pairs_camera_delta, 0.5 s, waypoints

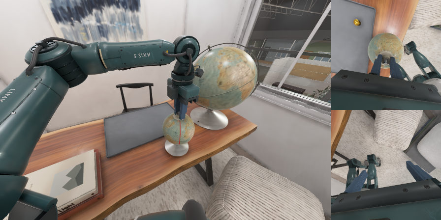R 414 111 173, 0 82 57, 98 12 -17, 110. L 53 13 407, 1 82 58, 47 51 -72, 23. Base. Head 12 35. Camera 1201, 0 -82 -57

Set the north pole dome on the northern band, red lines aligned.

R: position x=+0 y=+0 z=+0 | L: position x=+0 y=+2 z=+2 rotation rx=+0.0 ry=+0.4 rz=+0.3 grip=+19 | base forward=+0 left=+0 turn_left=+0.0
